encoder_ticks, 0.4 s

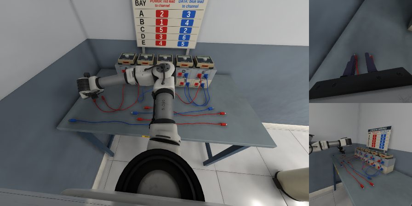R joints 6 100 -99 105 -121 62 72, 695 443 60, 50 40 -77, 63 -78 1, 28. Torso joints 607. Base. Head 5 50. Camera 247 7 544, 64 6 -76, 9 -100 0
2116,3191,922,3247,673,2750,2872,28,607,0,0,2048,2105,2616

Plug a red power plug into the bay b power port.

2082,3164,903,3226,650,2726,2854,28,607,0,0,2048,2105,2616
